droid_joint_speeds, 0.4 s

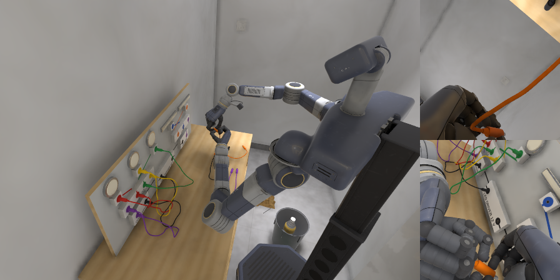R joints 12 88 -91 48 117 -62 -55, 613 17 191, 5 0 -100, 12 99 0, 2, tips 18 34 107, 19 57 107, 7 45 62, -10 43 55, -22 42 50. L joints 47 41 -95 86 37 17 -94, 602 16 206, 97 -12 23, 12 99 -1, 5, tips 17 -32 106, 18 -62 108, 6 -43 75, -10 -40 66, -22 -39 59. Torso joints 638. Base. Camera -124 721 878, 59 -54 -59, -66 -75 2

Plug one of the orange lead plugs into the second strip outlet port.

[0.00, 0.00, 0.00, 0.00, 0.00, 0.00, 0.00, 1.00, 0.000, 0.000, 0.000, 0.000, 0.000, 0.000, 0.000, 0.000, 0.000, 0.000, 0.000, 0.000, 0.000, 0.000, 0.000, -0.02, 0.00, 0.01, -0.03, -0.01, 0.03, 0.00, 1.00, 0.000, -0.003, 0.000, 0.003, 0.014, 0.001, 0.000, 0.000, 0.000, 0.000, 0.000, 0.000, 0.000, 0.000, 0.000, 0.000, 0.000, 0.000, 0.000]
